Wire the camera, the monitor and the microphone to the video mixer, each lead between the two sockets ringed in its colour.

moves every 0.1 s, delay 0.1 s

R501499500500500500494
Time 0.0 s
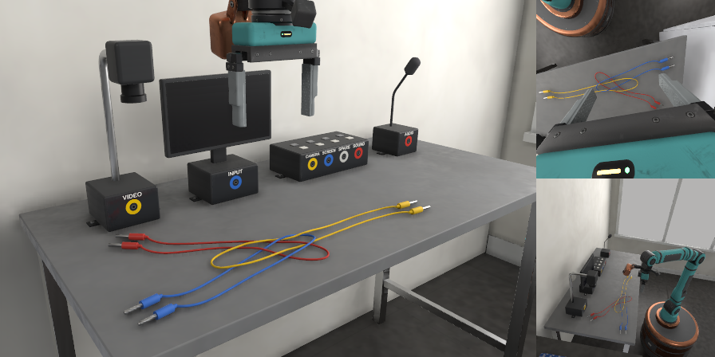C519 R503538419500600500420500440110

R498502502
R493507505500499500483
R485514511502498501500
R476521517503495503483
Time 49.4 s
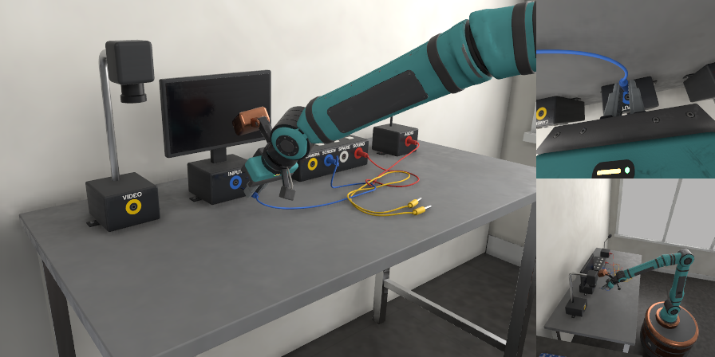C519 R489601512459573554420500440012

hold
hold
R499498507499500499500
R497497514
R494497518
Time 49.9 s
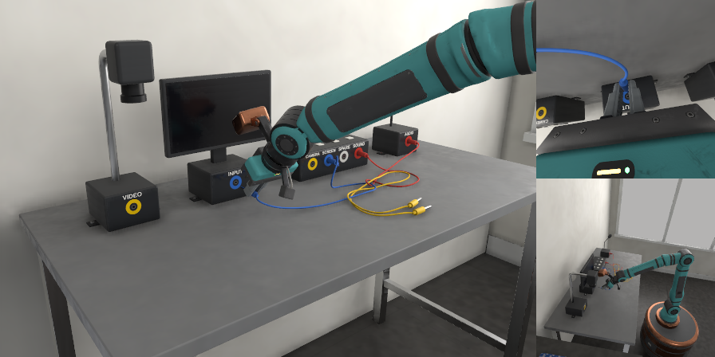C519 R489600514459574554420500440012

R493497516499500499500
R494497512
R495498508
R496498507
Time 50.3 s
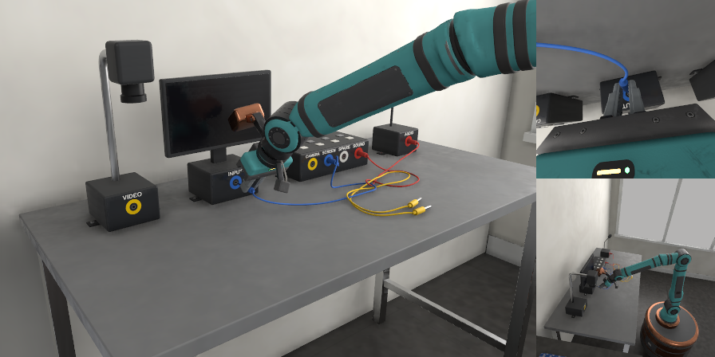C519 R486600519460575553420500440012

R495499507
R494499508
R493499510
R492498511
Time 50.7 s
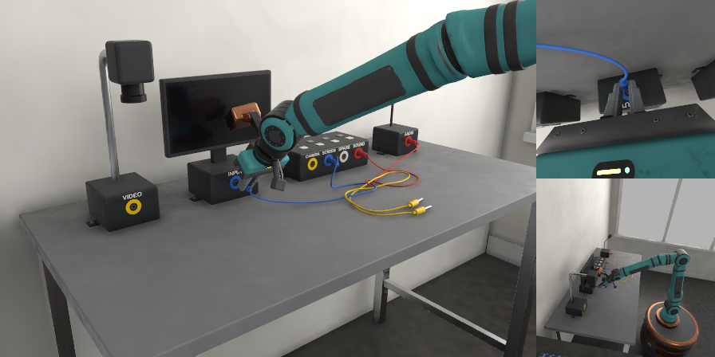C519 R484600522460575553420500439012

R492498512
R492498512
R492499512
R493499511
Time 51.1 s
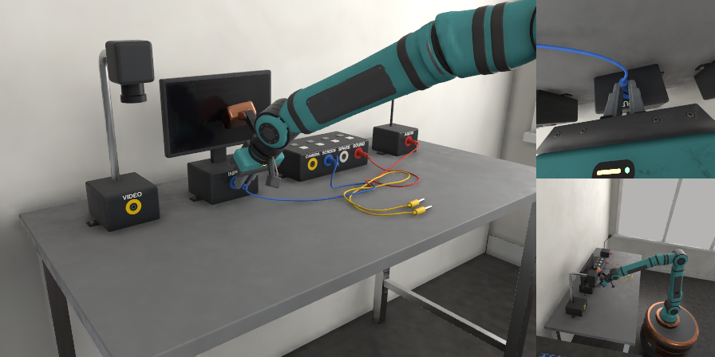C519 R482600525460575552420500439012

R493499511
R495499508
hold
hold
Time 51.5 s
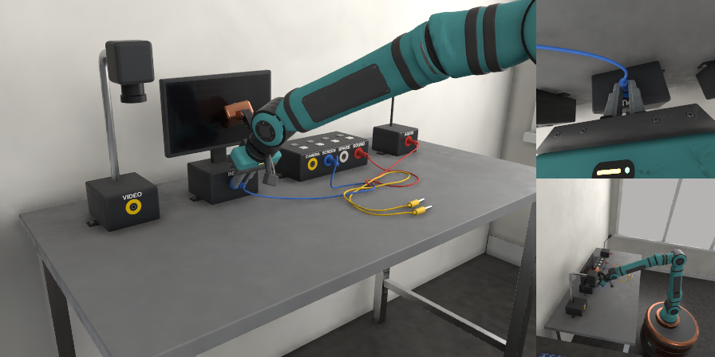C519 R481600526461576552420500440012

R500499501
R502499498502500502500
R503499497
hold
hold
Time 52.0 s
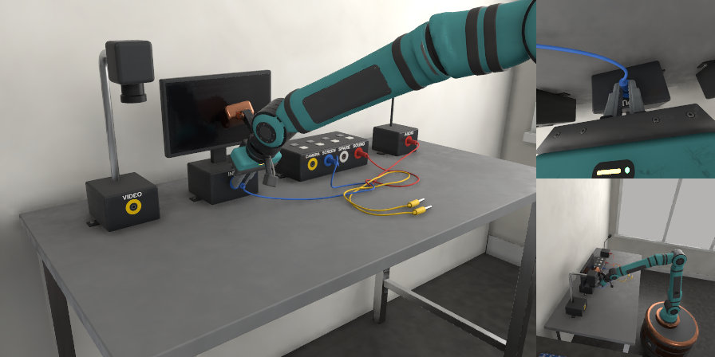C519 R481600526460575553420500440012

hold
R502499499500500500519
hold
hold
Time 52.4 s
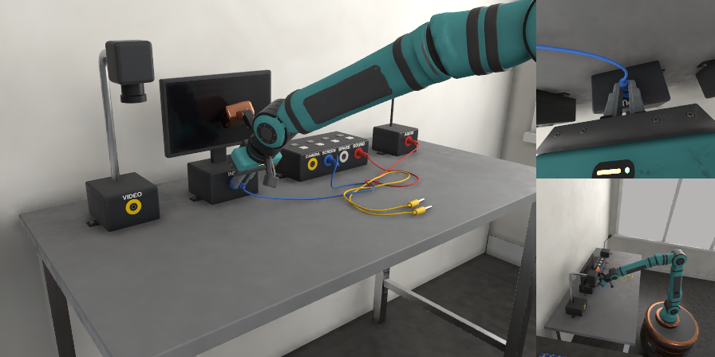C519 R481600526460575553420500439031

R501498500
hold
hold
hold
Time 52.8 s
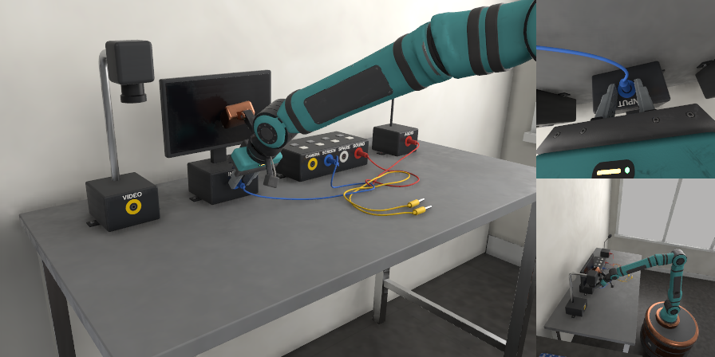C519 R481600526460575553420500440031

hold
R504493495500501500500
R509486491500502500500
R517478485500505500500
R526473482500510500500
R539473480499516499500
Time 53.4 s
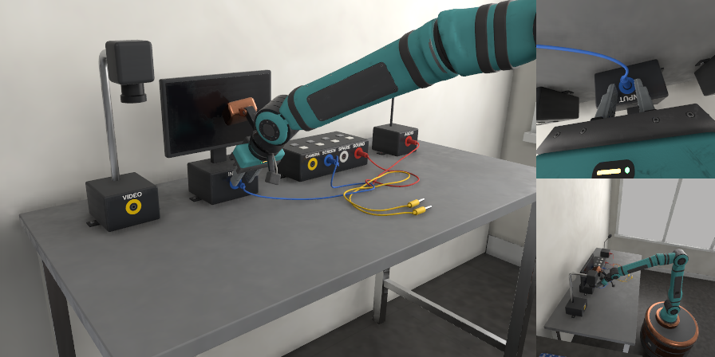C519 R484596523461575554418500442031

R550475480499521499500
R560482482499526499500
R565488484498529499500
R568493487498532499500
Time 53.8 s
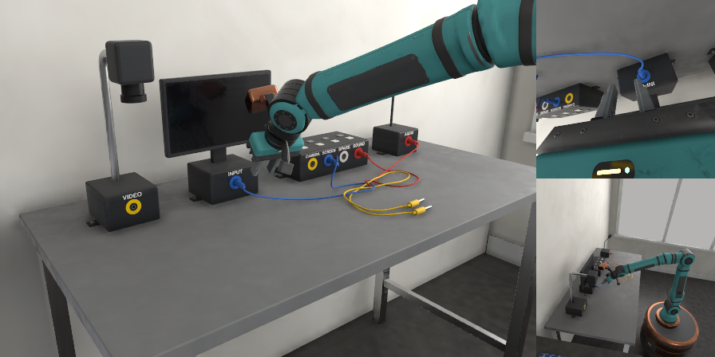C519 R501588517476576561407500463031

R568496489498533499500
R568499490498534499500
R567502490498535499500
R566503490498535499500
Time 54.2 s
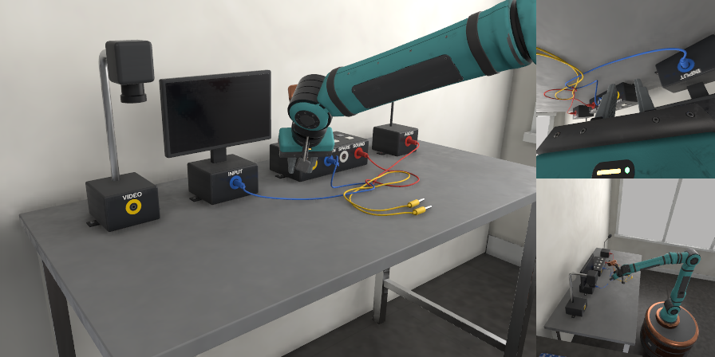C519 R523587513499577564400499500031

R566504490498535499500
R566504490497534500500
R567505490497534500500
R568506489497533500500
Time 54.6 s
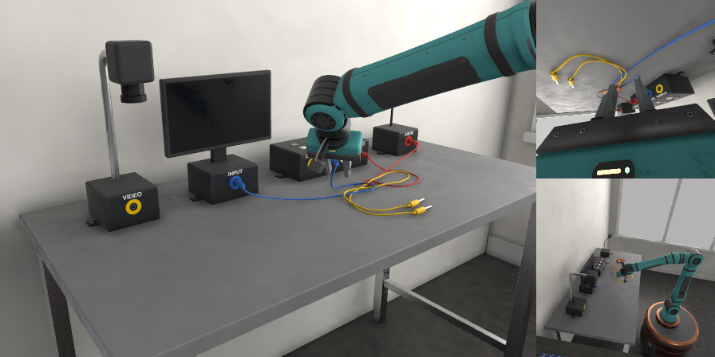C519 R544589510523579557408499538031

R569507489498532500500
R568507489498529500500
R565508490499526500500
R558508491499521500500
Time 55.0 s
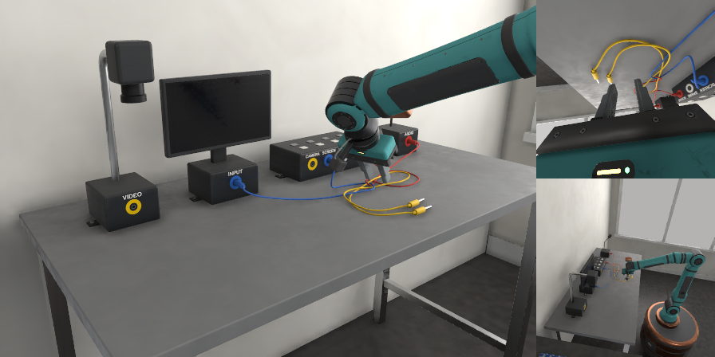C519 R567591507540580544427499568031

R549508493499516500500
R537508494499510500500
R526507496
R514505497
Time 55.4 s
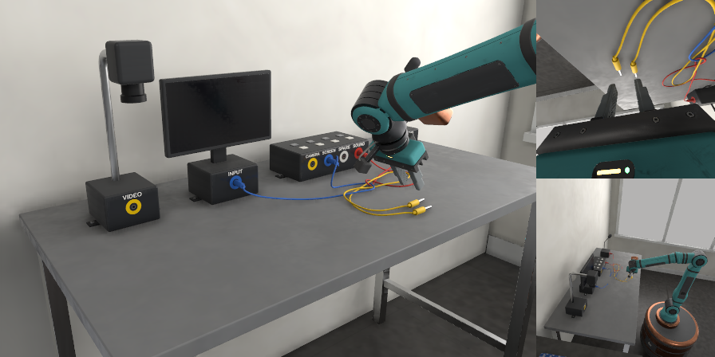C519 R582594505547581535440500580031

hold
hold
hold
R501506500
